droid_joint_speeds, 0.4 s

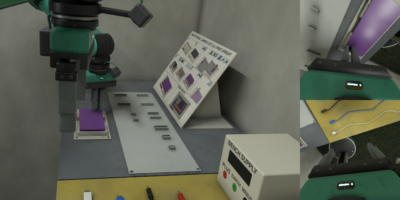R joints 54 56 -64 128 -108 98 -114, 436 -245 262, 0 0 -100, 0 -100 0, 110. L joints 32 57 -67 108 53 -73 -12, 439 315 36, 0 0 -100, -89 -46 0, 9. Torso joints 802. Base. Camera 495 -703 451, 11 93 -35, 99 -8 10

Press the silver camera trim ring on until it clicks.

[0.00, 0.01, 0.00, 0.02, 0.00, 0.00, 0.01, 0.00, 0.04, 0.08, 0.04, 0.16, 0.06, -0.10, 0.04, 0.92, 0.000, 0.000, 0.000, 0.000]
